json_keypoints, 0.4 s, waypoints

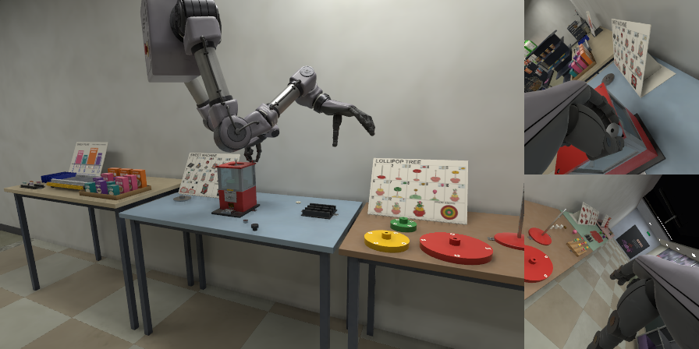R 480 -353 434, 5 -38 -92, 70 -64 30, 96, tips 15 -12 123, 26 105 124, 5 106 125, -16 106 122, -40 102 103. L 445 436 270, 0 0 -100, 65 -76 0, 20, tips 15 -29 125, 22 -63 125, 5 -63 125, -11 -40 66, -27 -38 59. Base. Camera -170 -1156 524, 38 91 -20, 92 -39 -4
{"right": {"points": [474.6, -307.1, 544.8, 439.6, -315.9, 416.5, 521.0, -390.7, 451.9], "thumb": [15.0, -12.1, 123.1], "index": [25.9, 105.4, 124.4], "middle": [5.0, 106.3, 125.3], "ring": [-16.1, 106.2, 121.7], "little": [-39.7, 102.0, 103.2]}, "left": {"points": [445.2, 435.9, 390.3, 457.9, 420.4, 270.3, 432.2, 450.7, 270.3], "thumb": [15.3, -28.6, 124.5], "index": [21.9, -63.4, 125.3], "middle": [5.0, -63.3, 125.5], "ring": [-11.3, -40.4, 65.8], "little": [-27.1, -38.0, 59.3]}, "base": [0.0, 0.0, 0.000]}

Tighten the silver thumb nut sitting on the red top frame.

{"right": {"points": [474.1, -307.5, 544.8, 439.1, -316.3, 416.6, 520.4, -391.0, 451.9], "thumb": [15.0, -12.0, 123.1]}, "left": {"points": [445.0, 433.6, 390.0, 443.2, 423.6, 270.0, 447.3, 444.1, 270.0], "thumb": [18.4, -60.0, 111.2], "index": [20.9, -47.5, 119.7], "middle": [5.0, -49.9, 119.0], "ring": [-11.4, -40.4, 61.7], "little": [-27.1, -38.0, 56.3]}, "base": [0.0, 0.1, 0.000]}
